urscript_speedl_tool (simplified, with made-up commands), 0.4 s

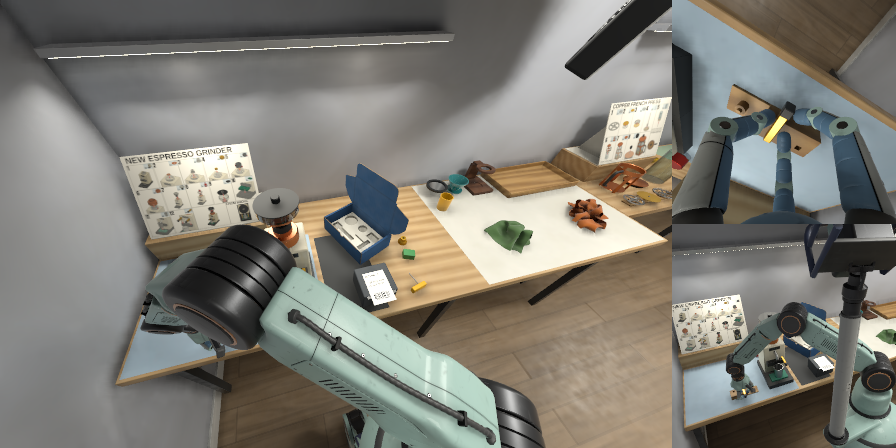R -334 710 239, 5 98 20, -97 10 -21, 25, tips 0 -20 147, 19 11 147, -18 10 147. Base. Camera 1557, 0 72 69, 100 0 0

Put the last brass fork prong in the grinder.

speedl(in_tool([0.002, 0.003, 0.018, 0.00, 0.00, 0.00]), a=5)
rq_move(249)
set_thumb([0.000, 0.002, -0.002])
set_index([-0.011, -0.007, 0.000])
set_middle([0.014, -0.008, 0.000])
set_base([0.000, 0.000, 0.000])
